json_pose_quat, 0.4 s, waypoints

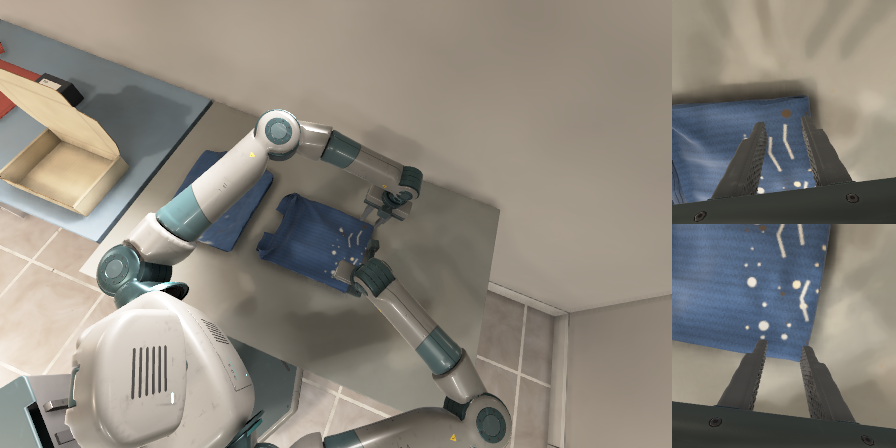R 488 -29 95, 7 24 -97, 50 -85 -17, 40. L 678 79 95, -9 15 -99, 49 -85 -17, 41. Base. Camera 250 -127 983, 33 27 -90, 78 -62 10
{"right": {"position": [0.488, -0.029, 0.095], "rotation": [0.107, -0.959, -0.253, -0.064], "gripper": 0.040}, "left": {"position": [0.678, 0.079, 0.095], "rotation": [0.082, -0.962, -0.259, 0.025], "gripper": 0.041}, "base": [0.000, 0.000, 0.000]}

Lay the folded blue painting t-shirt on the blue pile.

{"right": {"position": [0.499, -0.047, 0.060], "rotation": [0.124, -0.958, -0.252, -0.060]}, "left": {"position": [0.689, 0.061, 0.060], "rotation": [0.100, -0.960, -0.259, 0.026]}}
